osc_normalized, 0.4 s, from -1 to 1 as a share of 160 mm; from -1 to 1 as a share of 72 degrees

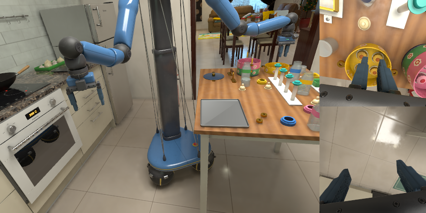R 490 -526 201, 0 0 -100, 0 100 0, 94. L 230 739 140, 0 0 -100, -49 -87 0, 22. Base. Camera 1210 -412 519, -85 21 -48, 29 95 -10

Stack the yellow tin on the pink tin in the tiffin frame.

[0.000, 0.000, 0.000, 0.000, 0.000, 0.000, -1.00, 0.002, -0.002, -0.006, 0.001, -0.001, 0.031, 0.45, -0.002, -0.001, 0.000]
